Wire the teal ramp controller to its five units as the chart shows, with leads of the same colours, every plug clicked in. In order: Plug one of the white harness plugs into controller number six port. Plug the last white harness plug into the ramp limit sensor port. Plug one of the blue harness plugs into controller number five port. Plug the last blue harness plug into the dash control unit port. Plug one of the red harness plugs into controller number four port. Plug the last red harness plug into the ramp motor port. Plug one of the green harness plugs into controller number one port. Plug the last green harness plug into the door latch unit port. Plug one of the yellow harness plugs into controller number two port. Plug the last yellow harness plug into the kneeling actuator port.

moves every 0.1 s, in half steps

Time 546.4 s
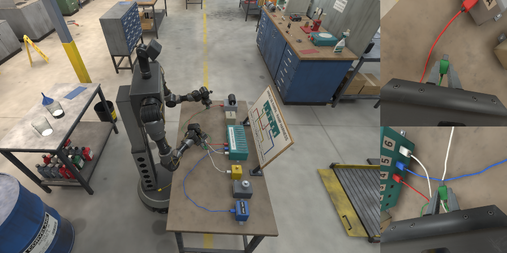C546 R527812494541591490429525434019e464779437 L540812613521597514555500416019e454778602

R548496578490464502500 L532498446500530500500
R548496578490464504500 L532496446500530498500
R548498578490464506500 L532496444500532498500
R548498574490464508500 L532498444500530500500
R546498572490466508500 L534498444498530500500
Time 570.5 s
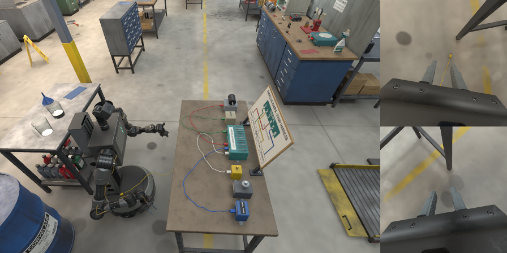C546 R421913407546584472447500415035e326867392 L426914617517593533589500454035e342880605

R500536500e500536500 L500536500e500536500
R500540500e504534490 L500540500e498540500
R500546502e512522470 L500546500e498540502
R500550500e518514460 L500550500e496540502
R500548500e512524474 L498548500e498540502
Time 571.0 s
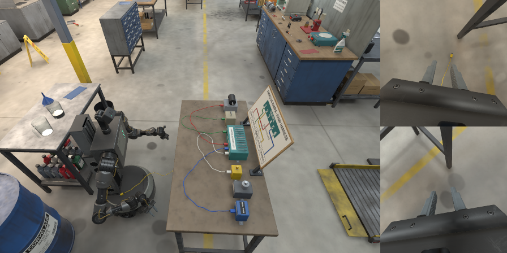C546 R421925407546584472447500415035e328873387 L426926616517593533589500454035e341890605

R500542500e500540498 L500542500e498542500
R498540500e494546508 L500538500e500542500
R498544500e502538496 L500542500e500542500
R500544500e504536492 L500544500e500542500
R500540500e498546506 L500540500e500542500
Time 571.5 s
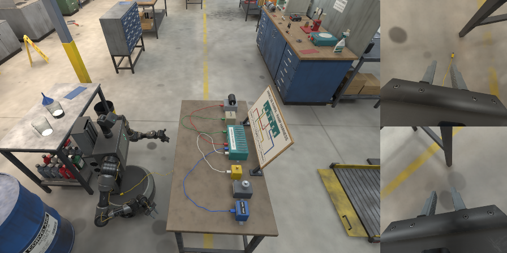C546 R421936407546584472447500415035e329884385 L426937616517593533589500454035e341901605

R498540502e496546508 L500540500e500542500
R500540500e498544504 L500540500e500542500
R500544500e502540498 L500542500e500542500
R500542500e500544502 L500540500e500542500
R500542500e502540496 L500542500e500542500
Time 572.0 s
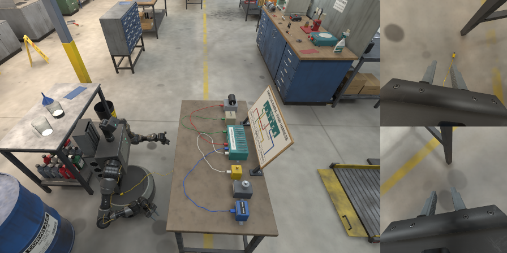C546 R421947407546584472447500415035e328896386 L426948616517593533589500454035e341913605

R500540500e500542500 L500542500e500542500
R500544500e504538494 L500544500e500542500
R500542500e500540498 L500542500e500542500
R500540500e498544504 L500542500e500542500
R500540502e496548508 L500540500e500542498
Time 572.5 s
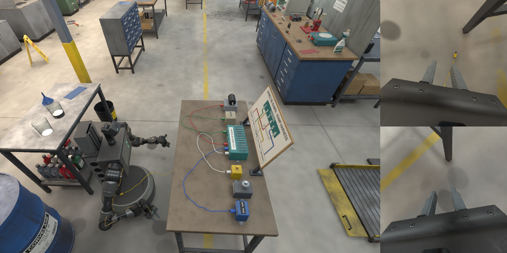C546 R421959407546584472447500415035e328907386 L426960616517593533589500454035e341924605

R500544500e502540498 L500542500e500542500
R500542498e500540500 L500540500e500542500
R500542498e502538494 L500542502e500542500
R500542500e498546504 L500542500e500544500
R500542500e498546504 L500542500e500542500
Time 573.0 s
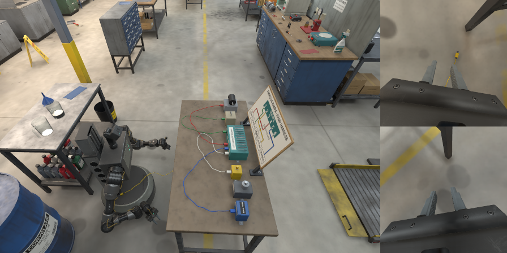C546 R421970407546584472447500415035e328918386 L426971616517593533589500454035e341936605

R500542502e500542500 L500542500e500542500
R500542500e504536494 L500542500e500540500
R500542500e502538496 L500542500e500542500
R500540500e498544502 L500540500e500542500
R498540500e500544502 L500542500e500542500
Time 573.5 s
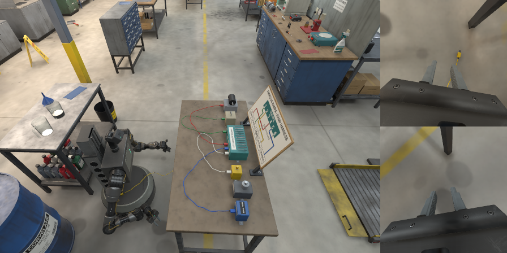C546 R421981407546584472447500415035e329929386 L426983617517593533589500454035e341947605

R500542500e500544500 L500544500e500542500
R502542500e498544504 L500542500e500542500
R500542500e498544504 L500540500e500542500
R498542500e500542500 L500540500e500542500
R500540500e500542502 L500540500e500542500
